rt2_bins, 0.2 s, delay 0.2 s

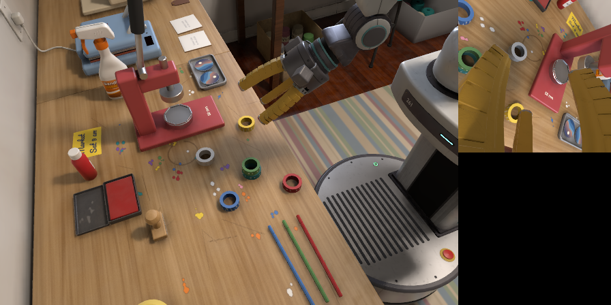R 496 -103 929, 77 -18 -61, 48 -47 74, 68. Camera 683 354 1409, -15 -59 -79, -94 33 -7

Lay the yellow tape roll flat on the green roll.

0 119 107 101 106 134 132 84
